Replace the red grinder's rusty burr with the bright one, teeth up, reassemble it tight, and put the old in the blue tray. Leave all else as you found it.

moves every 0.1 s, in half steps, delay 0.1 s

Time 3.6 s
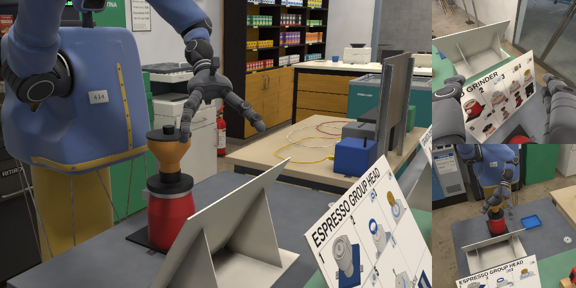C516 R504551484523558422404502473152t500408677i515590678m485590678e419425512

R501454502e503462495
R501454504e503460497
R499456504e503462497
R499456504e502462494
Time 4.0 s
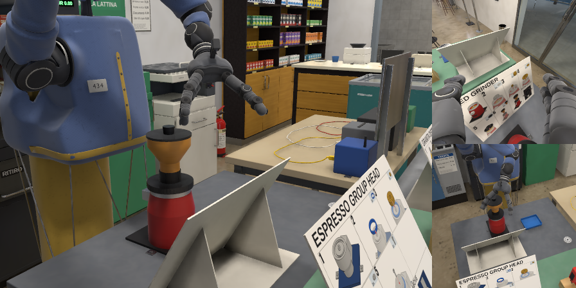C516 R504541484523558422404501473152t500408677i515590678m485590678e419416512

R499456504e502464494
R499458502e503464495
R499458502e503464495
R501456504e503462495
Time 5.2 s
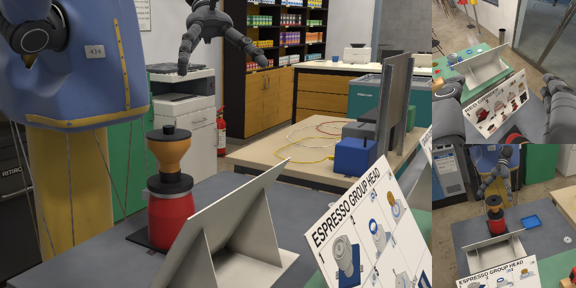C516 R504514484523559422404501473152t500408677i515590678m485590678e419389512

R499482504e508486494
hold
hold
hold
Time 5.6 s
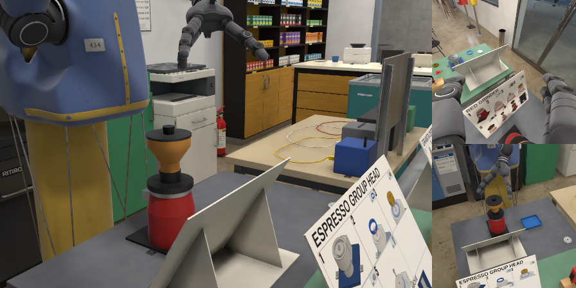C516 R504513484523558422404501473152t500408677i515590678m485590678e420386512

hold
hold
B499502500
B496508498
B492518496
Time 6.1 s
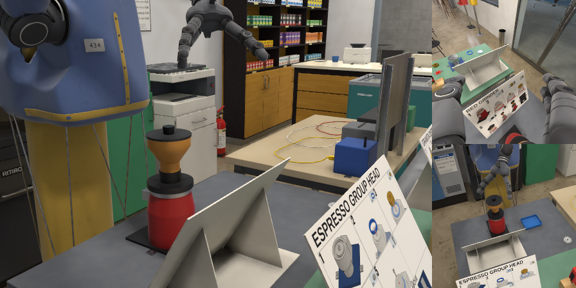C516 R504513484523559422404501473152t500408677i515590678m485590678e420386514

B488529495
B483538493
B480545492
B477552491
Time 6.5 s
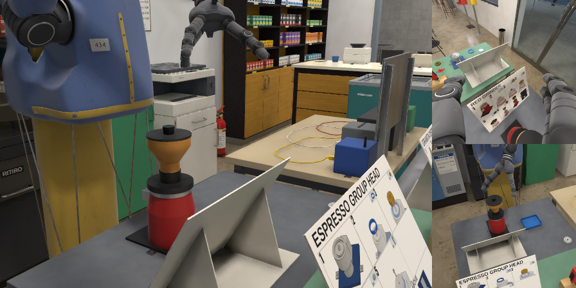C516 R505512497521558422403501475152t500408677i515590678m485590678e423386530

B475557489
B474560489
B474560489
B474560489
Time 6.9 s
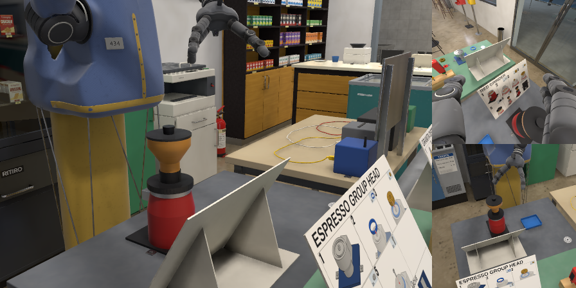C516 R508512519519558421402501478152t500408677i515590678m485590678e427386555

B475558490
B477552490
B479546491
B483539493
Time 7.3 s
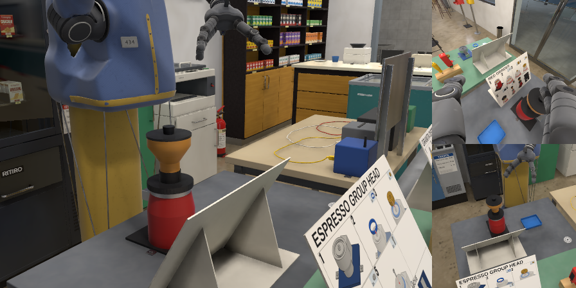C516 R512512540516558420402501481152t500408677i515590678m485590678e431386577

B487530495
B491519497
B496509498
hold
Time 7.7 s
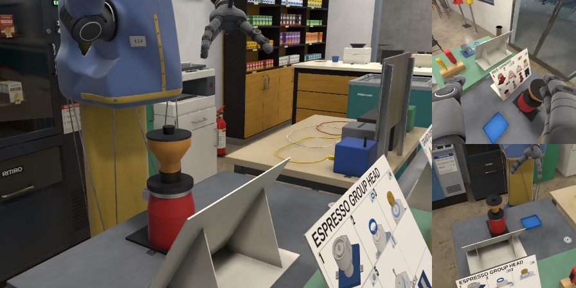C516 R514512550515558420402501482152t500408677i515590678m485590678e433386585

hold
hold
hold
hold
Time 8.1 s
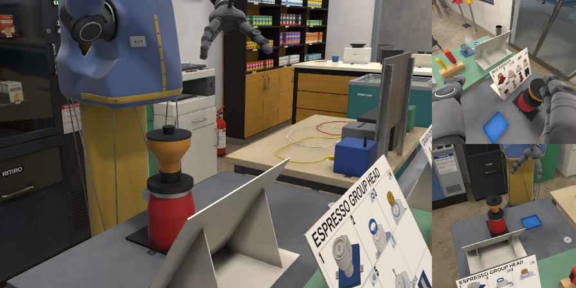C516 R514513549515559420402502482152t500408677i515590678m485590678e433386586

hold
hold
hold
R482504489505488505500t500505500i500495500m500495500
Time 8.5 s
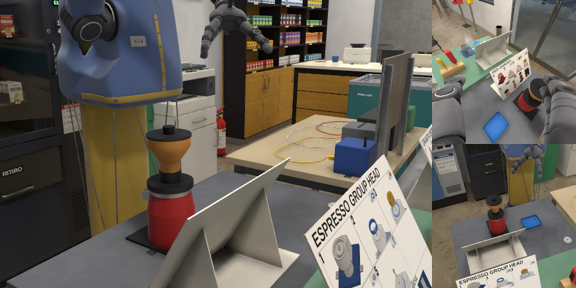C516 R514512550515558420402501482152t500408677i515590678m485590678e433386586

R465510478508476508500
R455510475508474508500t500504500i500496500m500496500
R462508479507478506500t500504500i500496500m500496500
R482504491505486503500i500496500m500496500
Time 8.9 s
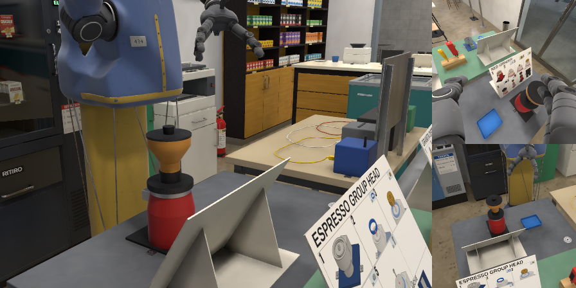C516 R507515545523563426405497467149t500414677i515585678m485585678e415388573

Rt500503500
Rt500503501i500498501m500498501
Rt500518504i500487503m500487503
Rt500504501i500497501m500497501
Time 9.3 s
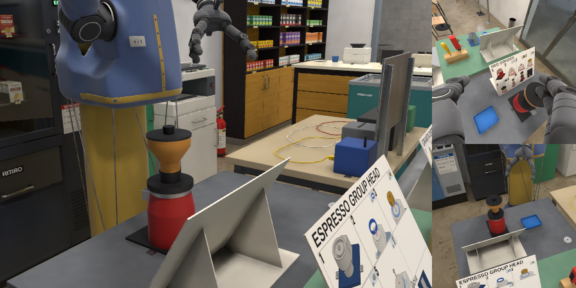C516 R506516545526565428407497463139t500418678i515580679m485580679e413388571

Rt500515502i500488502m500488502
R495496503t500491497i500507498m500507498
R497494503
R499494504
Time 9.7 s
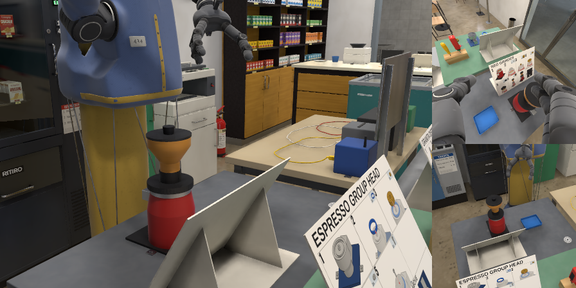C516 R505516544526565428407497464120t500429680i515572681m485572681e412388571

hold
Ri500501499m500501499
hold
R499498504
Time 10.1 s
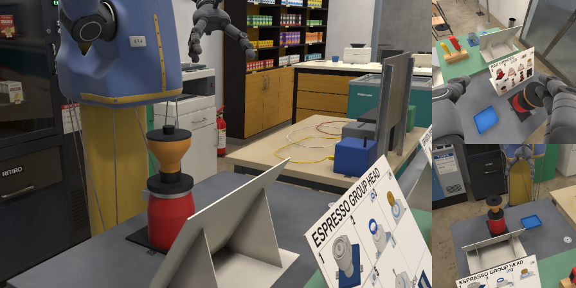C516 R505515544526565428407497464139t500418677i515580678m485580678e411388571

Re495522472
Re492538452
Re491544448
Re496534462
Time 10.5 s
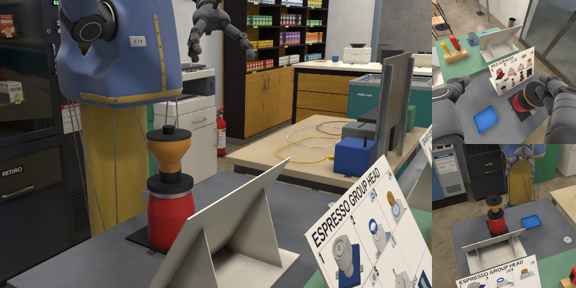C516 R505515544526565429407497464140t500418677i515580678m485580678e410394564

hold
hold
hold
R483502493501488502500
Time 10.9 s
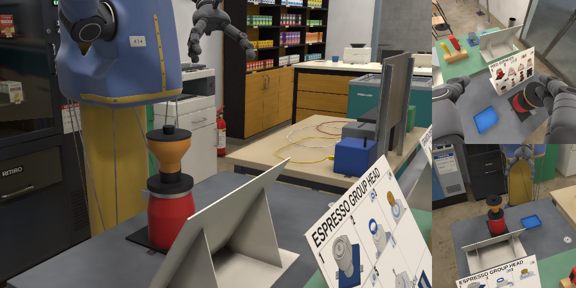C516 R505515544526565428407497464140t500418677i515580678m485580678e410395563

R464510480505478505500
R447516473507474506500e378530444
R447520475509472506500e370534450
R451520481507472506500
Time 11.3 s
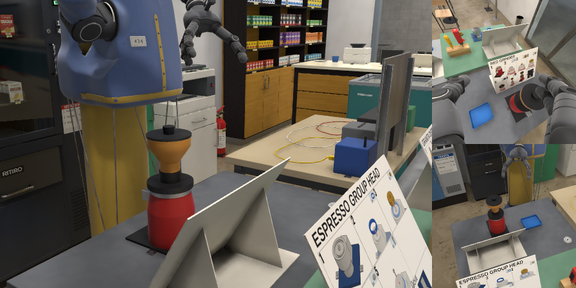C516 R497519539533568435414494450140t500418677i515581678m485580678e387400552

R453520481507474504500
R450524478508478502500
R449526476506480500500
R448526478504478499500e359594462
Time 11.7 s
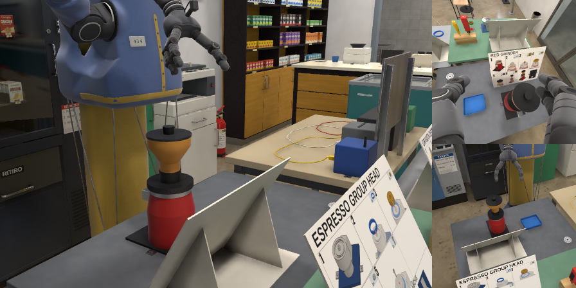C516 R487524534542573446425495434140t500418677i515581678m485581678e359416541

R448528480504480499500e359598470
R448532480505482497500e361606477
R449536480503482497500
R449538480501482496500
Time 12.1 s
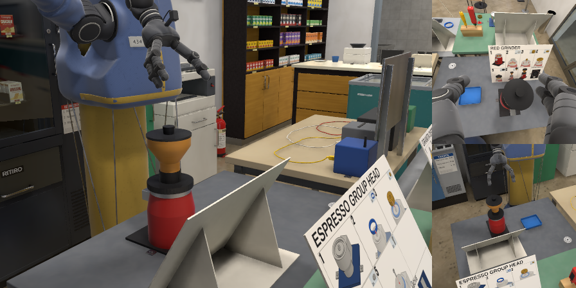C516 R476532529551574455435498424140t500418677i515581678m485581678e332436537

R451542483502482494500
R450544484502484494500
R450546484502484494500
R451546491500484492500
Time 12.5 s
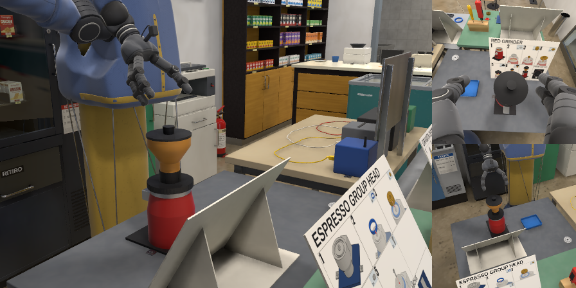C516 R466540525557573462445500417140t500418677i515581678m485581678e313456537

R451546499498486493500
R449544505496488493500
R458536509494490492500
R465528513493494494500
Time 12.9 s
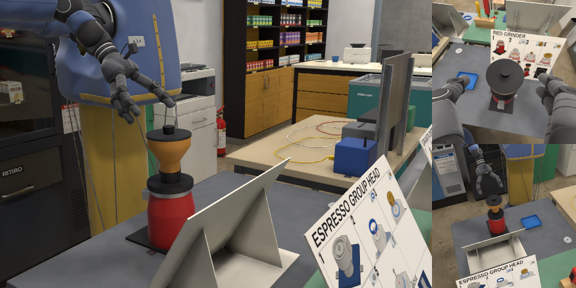C516 R454552524565568468455501411140t500418677i515581678m485581678e288488548

R480516511
R492506506
hold
R501496504500498500500
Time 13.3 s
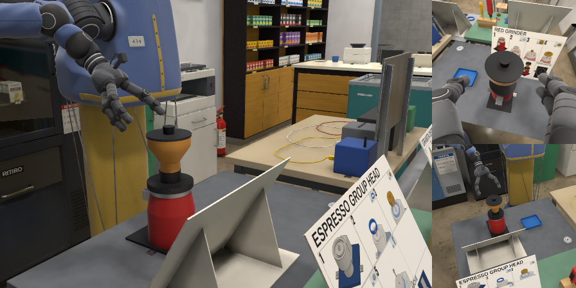C516 R450555525567566467456500410140t500418677i515581678m485581678e284494551

hold
R499496502
hold
hold
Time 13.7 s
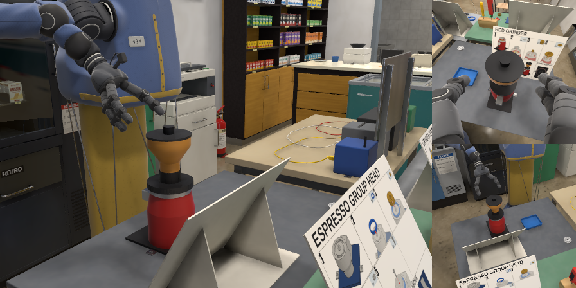C516 R450555525568566468457500410140t500418677i515581678m485581678e284495551

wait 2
R501496504
R503496505
R505498505
R503498505
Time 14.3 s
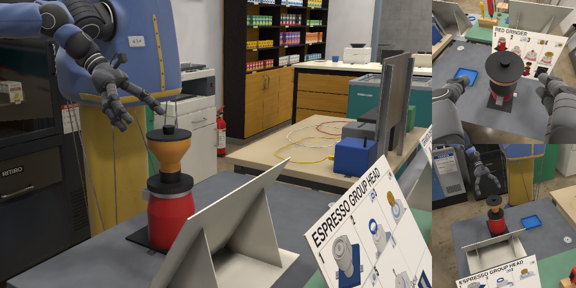C516 R451555526568566468457500410140t500418677i515581678m485581678e284494550

hold
hold
R516510494
R535526485
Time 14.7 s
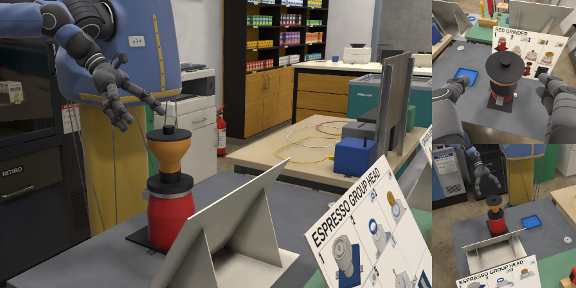C516 R451556525568566468457500410140t500418677i515581678m485581678e284494551

R549540478e547458463
R554544475e557466459
R547542478e551480466
R538534483e540496474
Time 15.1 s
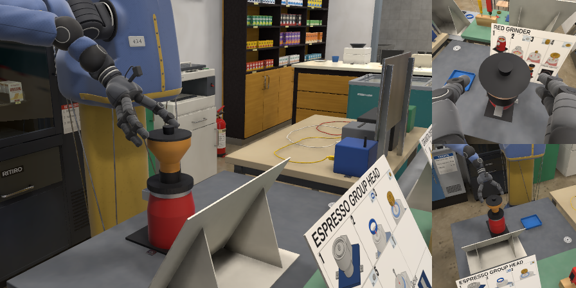C516 R462565520567567468457500410140t500418677i515581678m485581678e296484542

R525524490e526510482
R518516496e518508488
R508508500e510508494
Re500508500
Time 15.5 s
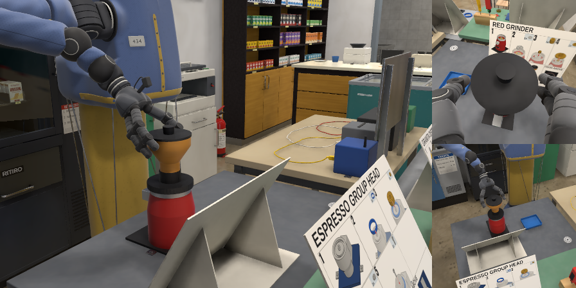C516 R467571517567567468457500410140t500418677i515581678m485581678e304483537

R499496502
R499496502500500500500
hold
hold
R501498504t500505500i500496500m500496500
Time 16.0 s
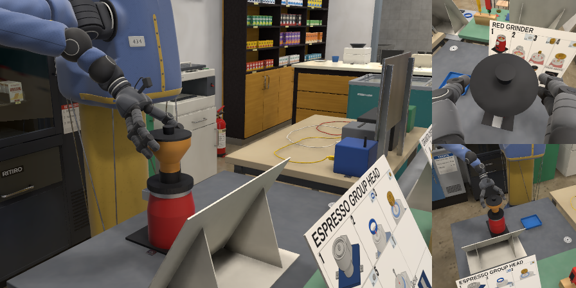C516 R467570517567567468457500410140t500418677i515581678m485581678e304483537

Ri500495500m500495500e493516502
Rt500504500i500495500m500495500
Rt500502500i500495500m500495500
Ri500495500m500495500e493512504
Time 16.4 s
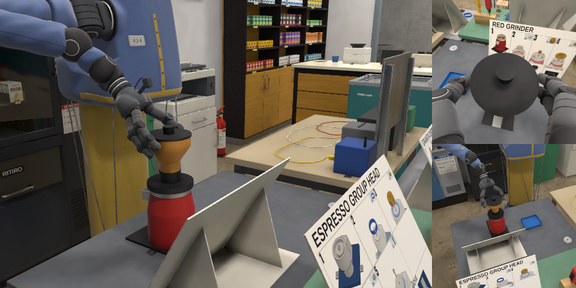C516 R467571517567567468457500410129t500423677i515575678m485575678e304484537

Rt500502500i500495500m500495500
Rt500503500i500495500m500495500e493518502
Rt500503500i500495500m500495500
Rt500503500i500495500m500495500
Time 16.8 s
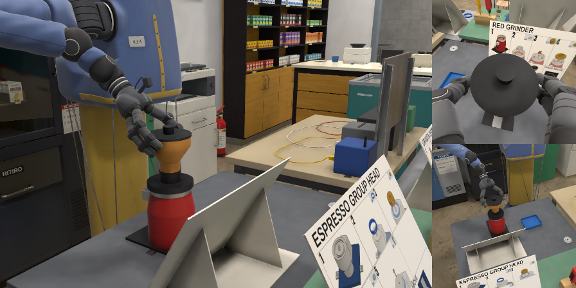C516 R467571517567567468457500410119t500427677i515568678m485568678e303486537

Rt500503500i500495500m500495500
Rt500504500i500499500m500495500
Rt500504499m500495500
Rt500504499i500501500m500495500
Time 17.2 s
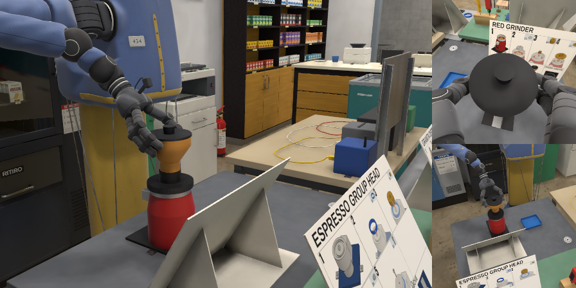C516 R467571517567567468457500410111t500431676i515566678m485563678e303486537

Rt500499500i500499500m500499500
Rt500518501i500485500m500485500
Rt500538498i500470499m500471499
Rt500552492i500460496m500460495
hold
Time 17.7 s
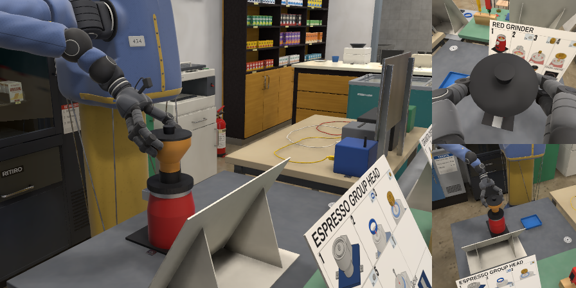C516 R467571517567567468457500410105t500435677i515564678m485561678e303486537

Rt500552491i500457495m500458494
Rt500551491
R501490502
R501482502
R499470504
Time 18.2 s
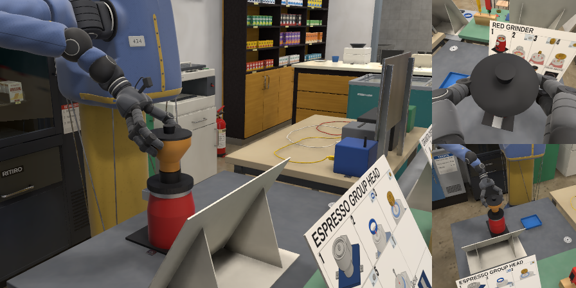C516 R468569517567567468457500410105t500435676i515564678m485561678e303486537

R498458499500502500500
R487448480500514500500
R475448456499526502500
R461472429499540502500
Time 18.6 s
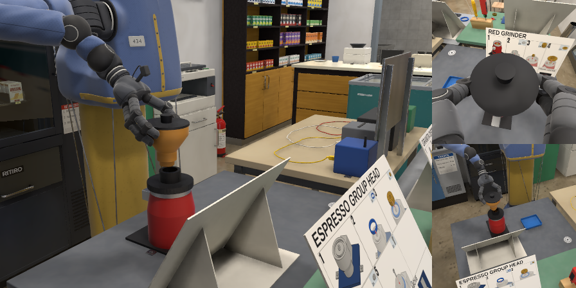C516 R465561514565566464451500413105t500435676i515564678m485561678e302485538

R452502410500552500500
R447528405500556500500e525494484
R450546410498554501500e536490481
R459568423498544501500e542494476
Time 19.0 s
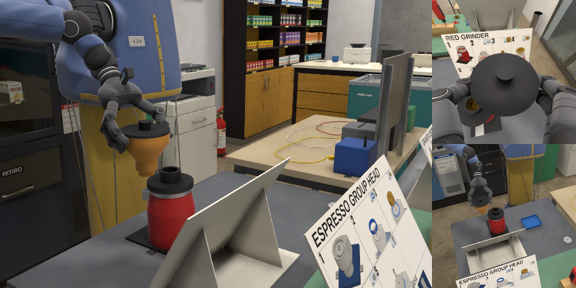C516 R453565491546567441420501440105t500435676i515564678m485561678e307483535

R467590439498536501500
R470602450498532501500
R472610457499528502500
R474610460499526502500e555522473
